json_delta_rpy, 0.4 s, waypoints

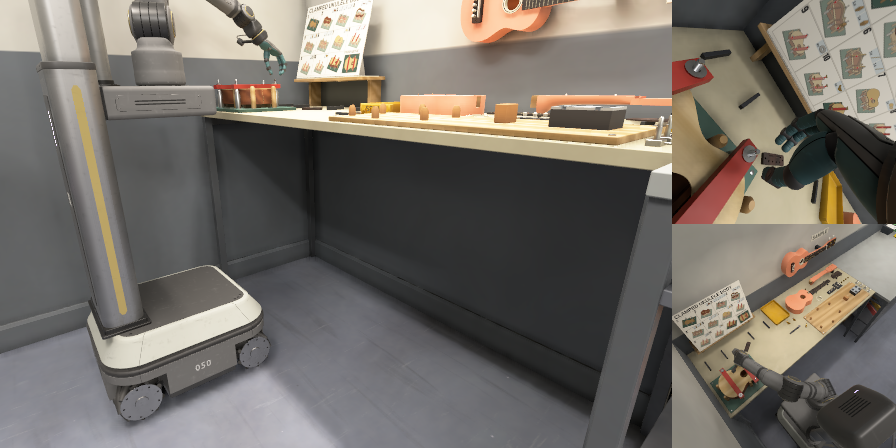R 546 195 942, 1 -21 -98, 100 1 0, 31, tips 13 17 105, 20 61 105, 6 61 105. Base. Camera -286 -1228 877, 58 74 -32, 78 -62 -1

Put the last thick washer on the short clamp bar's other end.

{"arm": {"position": {"x": -8.0, "y": -156.2, "z": -28.7}, "rotation": {"roll": 3.5, "pitch": -0.1, "yaw": 0.1}, "grip": 0.38, "thumb": {"thumb_x": -0.2, "thumb_y": 0.3, "thumb_z": 0.0}, "index": {"index_x": 0.0, "index_y": -0.1, "index_z": 0.0}, "middle": {"middle_x": 0.0, "middle_y": -0.3, "middle_z": 0.0}}, "base": {"forward": -0.2, "left": -0.1, "turn_left": 0.0}}
